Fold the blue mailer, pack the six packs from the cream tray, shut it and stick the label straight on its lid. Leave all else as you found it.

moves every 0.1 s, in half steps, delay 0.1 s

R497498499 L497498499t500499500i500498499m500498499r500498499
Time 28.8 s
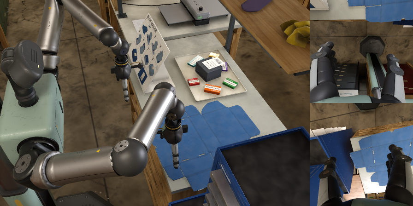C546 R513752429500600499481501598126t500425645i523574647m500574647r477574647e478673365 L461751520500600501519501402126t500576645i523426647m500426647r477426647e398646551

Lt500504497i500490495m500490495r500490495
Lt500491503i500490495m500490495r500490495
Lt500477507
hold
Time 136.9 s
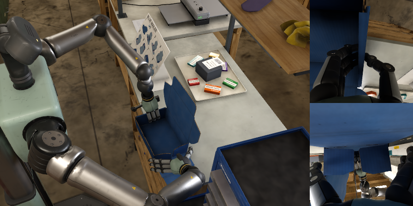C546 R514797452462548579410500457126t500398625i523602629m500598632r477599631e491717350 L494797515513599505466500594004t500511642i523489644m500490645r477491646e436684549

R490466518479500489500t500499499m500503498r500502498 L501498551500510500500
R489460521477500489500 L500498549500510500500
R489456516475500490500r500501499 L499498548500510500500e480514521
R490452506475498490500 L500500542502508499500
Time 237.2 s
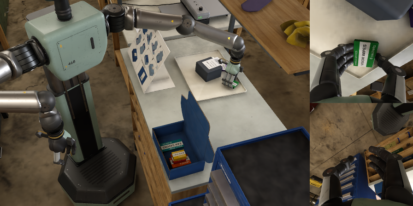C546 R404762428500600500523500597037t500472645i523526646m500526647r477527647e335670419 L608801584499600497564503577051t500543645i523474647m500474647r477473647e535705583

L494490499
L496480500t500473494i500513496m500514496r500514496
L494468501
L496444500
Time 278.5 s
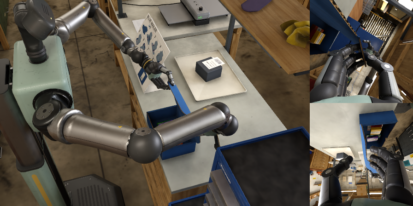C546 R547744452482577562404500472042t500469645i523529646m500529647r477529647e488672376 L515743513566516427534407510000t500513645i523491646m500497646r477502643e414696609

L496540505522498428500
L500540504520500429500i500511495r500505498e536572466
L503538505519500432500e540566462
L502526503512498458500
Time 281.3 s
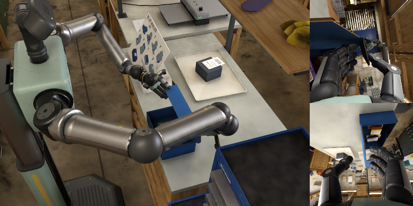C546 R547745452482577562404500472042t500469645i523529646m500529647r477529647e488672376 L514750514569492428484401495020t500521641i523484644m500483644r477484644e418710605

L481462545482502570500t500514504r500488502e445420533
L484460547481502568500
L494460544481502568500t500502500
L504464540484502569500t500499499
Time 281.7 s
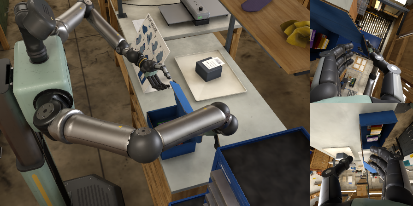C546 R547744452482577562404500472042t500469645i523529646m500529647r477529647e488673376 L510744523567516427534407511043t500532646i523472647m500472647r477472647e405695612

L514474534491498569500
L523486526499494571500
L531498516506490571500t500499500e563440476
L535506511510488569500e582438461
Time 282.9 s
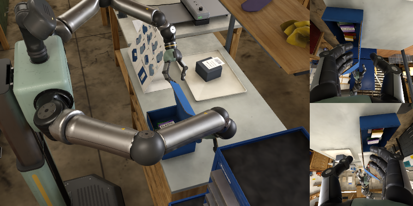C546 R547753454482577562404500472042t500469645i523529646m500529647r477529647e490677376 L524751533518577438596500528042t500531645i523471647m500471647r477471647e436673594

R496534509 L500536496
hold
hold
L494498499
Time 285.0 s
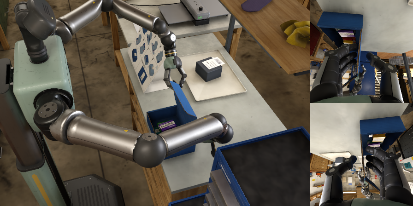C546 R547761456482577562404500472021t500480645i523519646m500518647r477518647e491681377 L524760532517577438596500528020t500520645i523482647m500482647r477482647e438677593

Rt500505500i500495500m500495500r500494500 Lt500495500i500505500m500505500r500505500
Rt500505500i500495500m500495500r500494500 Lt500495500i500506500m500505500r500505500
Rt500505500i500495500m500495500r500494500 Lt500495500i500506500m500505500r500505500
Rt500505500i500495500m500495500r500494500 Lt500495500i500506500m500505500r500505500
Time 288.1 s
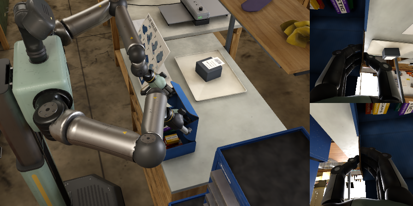C546 R533760464562577517475499597000t500491644i523505645m500506646r477506647e491682378 L517759519561577519470501595000t500509644i523495646m500494646r477494646e453672572

R499500514497540499500 L504504483503462501500e527474399
R500500504497516499500 L501504494501484502500
hold
hold
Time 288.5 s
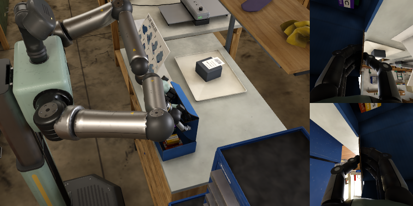C546 R533760466565576502498499600000t500491644i523506645m500506646r477506647e498679399 L518759517556576533448501586000t500509644i523494647m500494646r477494646e460665551

hold
hold
Rt500512495i500495499m500494498r500492497 Lt500488495i500506498m500506498r500506498
Rt500499500i500499500m500499500r500499500 Lt500501500i500501500m500501500r500501500
Ri500501500m500501500r500501500 Li500499500m500499500r500499500
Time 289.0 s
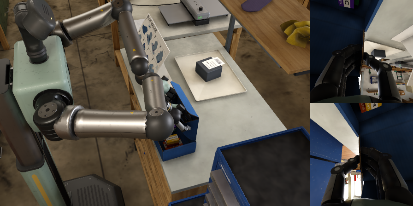C546 R533760466565576501498500600000t500491645i523506646m500506646r477507647e498679399 L518759517556576533448501586000t500509644i523494647m500494646r477493646e460665551

hold
Rt500500499i500502500m500501500r500501500 Lt500500499i500498500m500499500r500499500
Ri500502500m500502500 Li500498500m500498500r500499500
Rt500496499i500505500m500505500r500505499 Lt500504499i500494500m500494500r500495499
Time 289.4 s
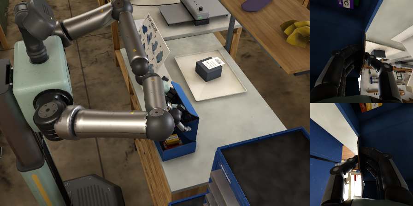C546 R533761466564576501498500600002t500488645i523507646m500507646r477508647e498679399 L518760517555576533448500586002t500512645i523493647m500493646r477492647e461665551

Rt500492500i500509501m500510500r500511499 Lt500508500i500490500m500490500r500491500
Rt500487500i500512501m500512500r500513500 Lt500513500i500487500m500488500r500488500
Rt500484499i500514500m500513500r500513500 L497498499t500516499i500487500m500487500r500487500
Rt500482498i500514500m500513500r500512500 Lt500518499i500487500m500487500r500488500
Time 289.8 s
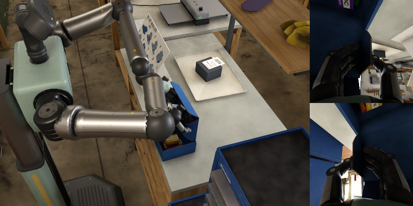C546 R533761466564577501498500600022t500478645i523517646m500517646r477519647e498679399 L518760517555577533448500586022t500522645i523483647m500483646r477484646e461665551

Rt500481498i500513500m500513500r500511500 Lt500519498i500488500m500488500r500484500
Rt500481498i500513500m500512500r500512500 Lt500519498i500488500m500488500r500480500
Rt500482498i500511500m500511500r500511500 Lt500518498i500489500m500489500r500479500
Lr500482500
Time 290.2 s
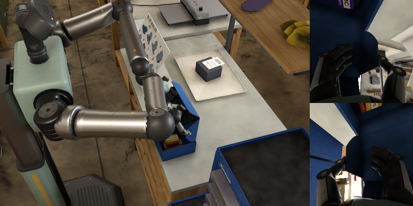C546 R533761466564577501498500600057t500457643i523532646m500532647r477532647e498679399 L518760517555577533448500586057t500543643i523468647m500468646r477466646e461665551

Rt500494500r500504500 Lt500503501r500488500
Rt500506502 Lt500493502r500501500
Rt500510502 Lr500505501
R497498495500486500500t500511502e491490470 L495498508500514500500t500497502e491488520
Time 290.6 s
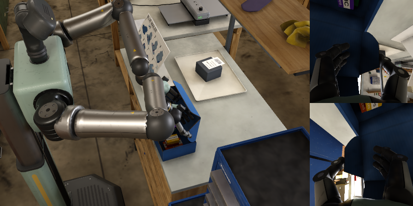C546 R533761466564577501498500600069t500451643i523537646m500537646r477537647e498679399 L518760517555577533448500586068t500548644i523463647m500463646r477455646e461665551

R498498485500462500500t500510502 L491498515500538500500t500500501r500505500e473480566
R496498474500444500500t500508501 L483498522500556500500t500493500i500504500m500503500r500502500e454484608
R486496462501436502500t500504501 L467496527500564500500t500483498i500508499m500508499r500506499
R477492451501432502500t500499500e408528338 L454494533498566501500t500474496i500512498m500512499r500511499
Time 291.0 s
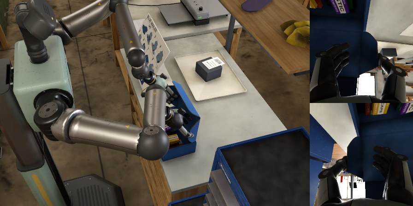C546 R533761462560577519469501595058t500461645i523538646m500537646r477537647e493679383 L516760520562577516476499597062t500543645i523464647m500464646r477461646e455662563

R471484433496432505500t500499500 L439486547498568508500t500501500i500496500m500497500r500501500
R472476421490430511500 L432478561502570515500t500504501i500495501m500496501r500500501
R498476431485428514500 L460476565505570520500t500510502i500491501m500492501r500495501
R530480446481428514500 L499480564509572523500i500496500
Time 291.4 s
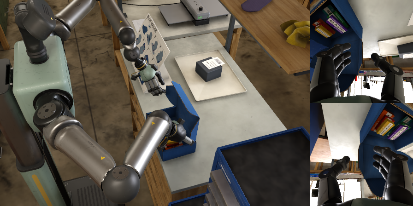C546 R528758448540582541427502568059t500461645i523538646m500537646r477537647e473684352 L503757529555582487526498597052t500535644i523465646m500466646r477465647e432663593

R552484463478430514500 L529484559511572521500
R562486478479430511500e560458567 L540488550513572520500t500502500i500499500
R560488498478430506500 L550488532515570517500
R556490515479430504500 L557490517516570511500e578490436
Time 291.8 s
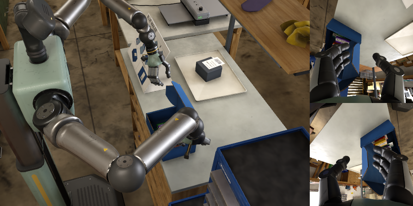C546 R538755441510591540402501521059t500461645i523538646m500537646r477537647e477679357 L509754541529591471572499570058t500539645i523463646m500463647r477462647e425662598

R551492525482430502500 L555494506514570508500
R546492533489434502500 L554494500507566507500
R530496538515444505500 L543496485483558499500e558532453
R512502542539454514500 L531502469457548491500
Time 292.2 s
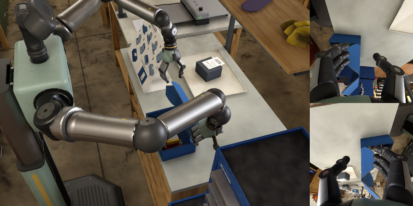C546 R549754447489594532404499471059t500461645i523538646m500537646r477537647e491670383 L522753541508594468596501526059t500539645i523462646m500463647r477462647e441660583

R496506543548462520500 L517506466448536492500
R489502547543468520500 L512502462452530494500
R484502543535476519500 L508502460461524498500
R481502542529480517500 L505502459465520500500
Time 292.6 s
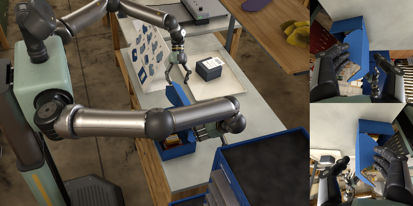C546 R548755457465577553416499446059t500461645i523538646m500537646r477538646e497676398 L526754533499577436600501499059t500539645i523462646m500463647r477462647e447672582

R479502539528480518500e512536558 L503502456468518501500
R479504539527482517500e509544553 L503504458468518501500
R484502524516490511500e506536536 L501502471479512501500
hold
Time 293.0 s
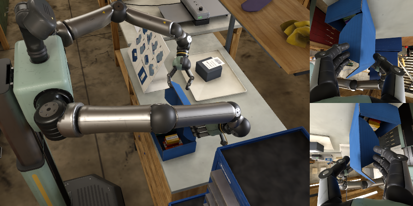C546 R545755465448560560424500435059t500461645i523538646m500537646r477539646e500683409 L527754524488560421599500485060t500539645i523462646m500462647r477461647e453682576

R494498501501500502500r500498500 Lr500501500
R493498500r500497500
Lr500502500
Rt500502500i500499500m500499500r500499500 Lt500499500i500501500m500502500
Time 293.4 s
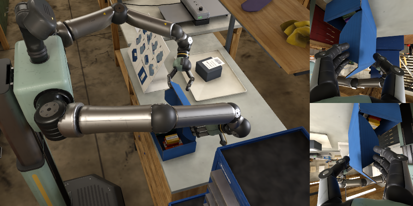C546 R544755465446559561425500434059t500461645i523538646m500537646r477539646e500684411 L527754523487559420599500484060t500539645i523462646m500462647r477462647e454684575

Rt500505500i500495500m500495500r500501500 Lt500495500i500505500m500505500r500505500
Rt500508500i500492500m500492500 Lt500492500i500508500m500508500r500508500
Rt500510500i500489500m500490500 Lt500489500i500511500m500512500r500511500
Rt500504499i500499500m500499500r500496500 Lt500497500i500501500m500502500r500502500
Rt500506499i500498500m500498500r500492500 Lt500489498i500505499m500506499r500506499
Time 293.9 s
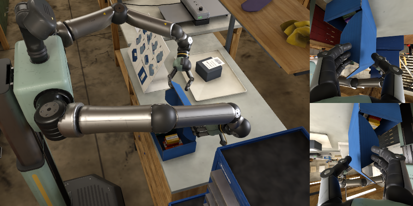C546 R545755466446559561425500434046t500467645i523531646m500531647r477540646e500685411 L527754523487559420599500484049t500533645i523469647m500466647r477468647e454684575

Rt500507498i500498499m500497499r500491499 Lt500481494i500510498m500511498r500511497
Rm500496499r500491499 Lt500475491i500514497m500515497r500515496
Rt500507499i500496500m500496500r500493500 Lt500480493i500512497m500514497r500514497
Rt500506499i500496500m500495500r500494500 Lt500511504i500496502m500500501r500497502
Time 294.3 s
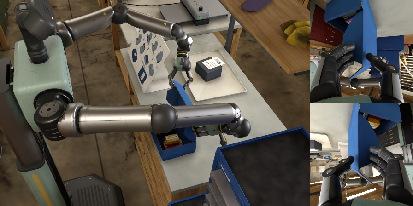C546 R545755465446559561425500434037t500474644i523528646m500528646r477533646e500684411 L527754523487559420599500484025t500517641i523479645m500474645r477477645e454684575

Rt500506499i500495500m500495500r500494500 Lt500517506m500497502r500493503
Rt500507498i500495499m500494499r500493499 Lt500520506
Rt500494502i500501501m500500501r500495501 Lt500509503m500497502r500494502
Rt500491502m500500501 Lt500502500
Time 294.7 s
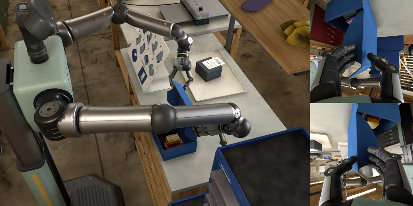C546 R544755465446559561425500434029t500479643i523523646m500526646r477529646e500685411 L527754523487559420599500484034t500526645i523476647m500474646r477475647e454684575

R496500500501500497500t500490503r500495500 L495500496i500499500
R483498499503488489500t500496501 L479500492504508491500t500498499r500498500
R467500497505474481500r500494499 L458500486506516480500m500501500
R457502491507476472500t500501500r500494499 L448500485509514473500
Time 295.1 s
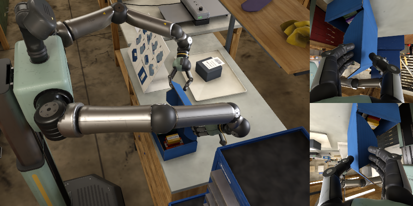C546 R543755465446560559427503431037t500471645i523525647m500526647r477528647e500683410 L526754523487560421598498482038t500528645i523475647m500472648r477473647e453683576

R450504488508484467500 L446502484511508468500m500502499r500500499
R447508486511492460500 L445506482512504462500r500502499
R447514483512498458500 L446510481513502459500
R450518484513500457500r500499500 L450516484513500457500r500502500
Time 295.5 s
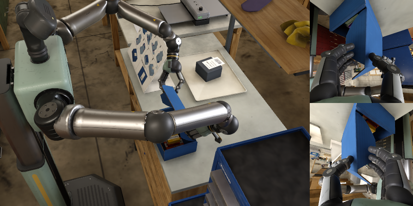C546 R534757463454568556440523423037t500472645i523525647m500526647r477524646e496677391 L515756520496569427594477473037t500528645i523474647m500473647r477472647e442677588

R451522485513500457500t500502499 L453522484513498457500m500502500
R453528489514500458500r500501500 L455526488512498458500
R457528491514500461500t500503499 L460528489511500460500
R472520493509502476500t500503499m500499499 L472520493508500474500m500502499
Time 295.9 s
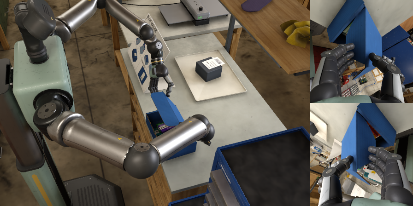C546 R525762460477574564452548427038t500471645i523525647m500526647r477523646e484681366 L506761516519573435582452469037t500528645i523474647m500473647r477474647e430676599

R487506498504502491500r500501500 Lm500502499
Rt500503499r500502500
hold
hold
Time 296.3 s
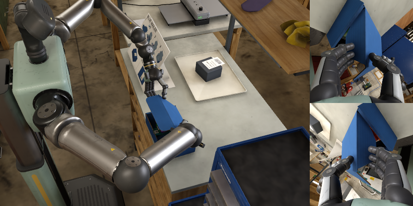C546 R521764459485573567457556429037t500472645i523525647m500527646r477524646e479684360 L503763515527573437576444467036t500528645i523474647m500475646r477474647e427677601

Rm500498500
R492508498503500493500m500497500r500502501 L492504498503500493500
R482520494506500480500t500503500 L482516494506500480500
R473530491509500469500 L473528491509498469500
